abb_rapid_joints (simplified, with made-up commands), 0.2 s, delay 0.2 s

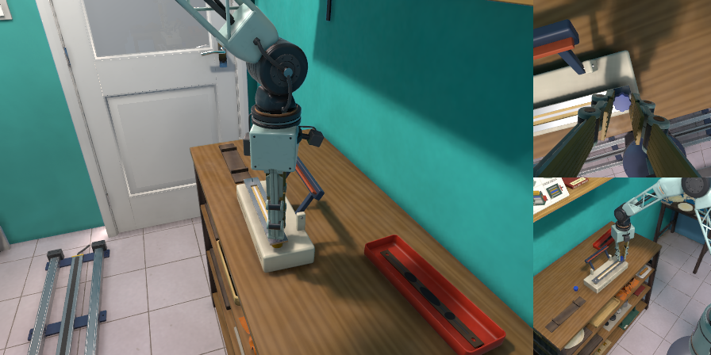R joints -2 30 106 0 44 -152, 748 23 110, 0 0 -100, -44 -90 0, 26. Torso joints 25. Camera 540 -580 613, 25 82 -52, 95 -31 -2
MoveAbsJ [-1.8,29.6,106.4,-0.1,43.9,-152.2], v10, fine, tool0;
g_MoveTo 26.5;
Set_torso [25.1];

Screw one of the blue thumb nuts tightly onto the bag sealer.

MoveAbsJ [-1.8,29.8,106.5,-0.1,43.8,-114.8], v10, fine, tool0;
g_MoveTo 0.0;
